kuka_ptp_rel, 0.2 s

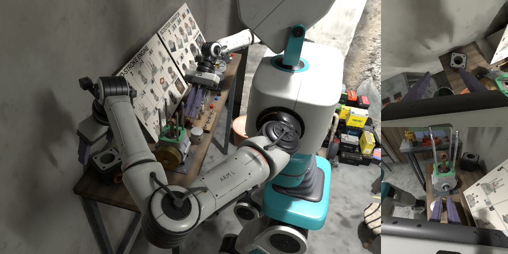R joints 72 59 -77 123 -79 52 -21, 385 -60 118, 5 70 -71, 98 -18 -12, 14. L joints 107 68 -88 110 -91 83 33, 509 318 231, 42 -7 -90, -17 -99 0, 93. Torso joints 341. Base. Camera 34 773 824, 29 -70 -65, -92 -39 0

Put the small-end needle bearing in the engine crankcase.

R: PTP_REL {A1 -12.34, A2 1.52, A3 6.63, A4 -2.57, A5 16.69, A6 -11.15, A7 -24.59}
R: GRIP(0.1)
L: PTP_REL {A1 -0.03, A2 -0.04, A3 -0.02, A4 -0.08, A5 -0.01, A6 -0.03, A7 -0.04}
